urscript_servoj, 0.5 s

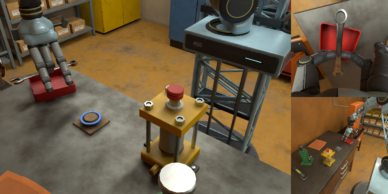R joints 47 33 17 102 -9 47 -101, 612 -361 966, 2 5 -100, 27 96 5, 10, tips 0 -20 157, 30 109 169, 0 13 160, -30 108 169. Torso joints 491. Base. Camera 1010 342 1398, -65 -49 -58, -61 79 0
servoj([0.8238, 0.5753, 0.2976, 1.7817, -0.1523, 0.8187, -1.7635])
rq_move(238)
set_thumb([0.000, -0.020, 0.157])
set_index([0.030, 0.109, 0.169])
set_middle([0.000, 0.013, 0.160])
set_ring([-0.030, 0.108, 0.169])
set_torso([0.491])
set_base([0.000, 0.000, 0.0000])

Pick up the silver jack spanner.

servoj([0.8197, 0.6045, 0.2864, 1.8044, -0.1620, 0.7664, -1.7521])
rq_move(255)
set_thumb([0.000, -0.019, 0.157])
set_index([0.030, 0.108, 0.169])
set_middle([0.000, 0.009, 0.158])
set_ring([-0.030, 0.109, 0.169])
set_base([0.000, 0.000, 0.0001])
